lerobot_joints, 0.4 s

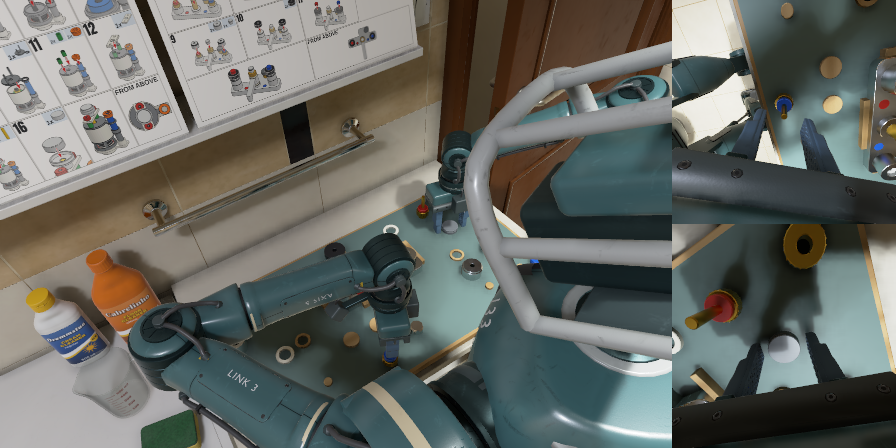R joints 96 42 -118 92 -86 67 -117, 492 -228 864, 0 0 -100, -26 -97 0, 50. L joints 87 32 -93 131 -95 88 -15, 293 76 937, 0 0 -100, 91 -42 0, 42. Torso joints 396. Base. Camera -57 310 1661, 63 -29 -72, -50 -86 -9
{"right_j1.pos": 96.4, "right_j2.pos": 41.5, "right_j3.pos": -117.5, "right_j4.pos": 91.9, "right_j5.pos": -85.7, "right_j6.pos": 66.7, "right_j7.pos": -116.6, "right_grip.pos": 46, "left_j1.pos": 87.4, "left_j2.pos": 31.7, "left_j3.pos": -93.3, "left_j4.pos": 131.3, "left_j5.pos": -94.9, "left_j6.pos": 88.0, "left_j7.pos": -15.1, "left_grip.pos": 38, "t1.pos": 396.3, "forward.pos": 0.0, "left.pos": 0.0, "turn_left.pos": 0.0}

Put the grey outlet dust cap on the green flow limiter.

{"right_j1.pos": 96.4, "right_j2.pos": 41.5, "right_j3.pos": -117.5, "right_j4.pos": 91.9, "right_j5.pos": -85.7, "right_j6.pos": 66.7, "right_j7.pos": -116.6, "right_grip.pos": 0, "left_j1.pos": 87.4, "left_j2.pos": 31.7, "left_j3.pos": -93.3, "left_j4.pos": 131.3, "left_j5.pos": -94.9, "left_j6.pos": 88.0, "left_j7.pos": -15.1, "left_grip.pos": 38, "t1.pos": 396.3, "forward.pos": -0.2, "left.pos": -0.2, "turn_left.pos": 0.0}
